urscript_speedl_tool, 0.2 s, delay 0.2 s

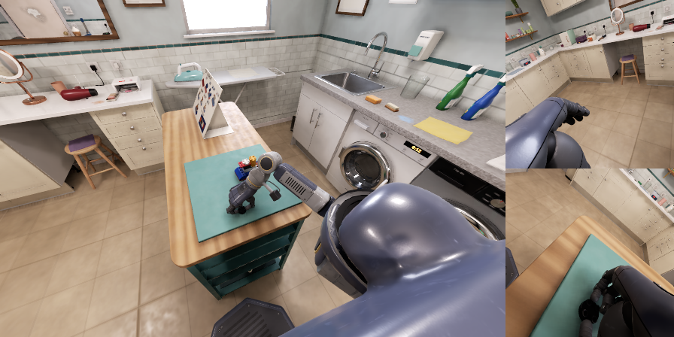R -43 582 343, 0 100 0, -93 0 -37, 15, tips 17 25 107, 18 67 108, 6 44 69, -10 40 62, -21 39 56. L -437 346 -125, -5 92 39, 92 19 -34, 96, tips 15 12 123, 21 -106 124, 4 -106 125, -13 -107 122, -28 -104 102. Base. Head -33 45. Camera 592, 0 71 70, 100 0 0

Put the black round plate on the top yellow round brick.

speedl(in_tool([-0.001, -0.003, -0.059, 0.00, 0.00, 0.00]), a=5) # right
rq_move(254) # right
set_thumb([0.000, 0.000, 0.000]) # right
set_index([0.000, 0.000, 0.000]) # right
set_middle([0.000, 0.000, -0.009]) # right
set_ring([0.000, 0.005, -0.007]) # right
set_little([-0.002, -0.001, -0.008]) # right
speedl(in_tool([0.000, 0.000, 0.000, 0.00, 0.00, 0.00]), a=5) # left
rq_move(0) # left
set_thumb([0.000, 0.000, 0.000]) # left
set_index([0.000, 0.000, 0.000]) # left
set_middle([0.000, 0.000, 0.000]) # left
set_ring([0.000, 0.000, 0.000]) # left
set_little([0.000, 0.000, 0.000]) # left
set_base([0.000, 0.000, 0.00])
set_head([0.00, 0.00])
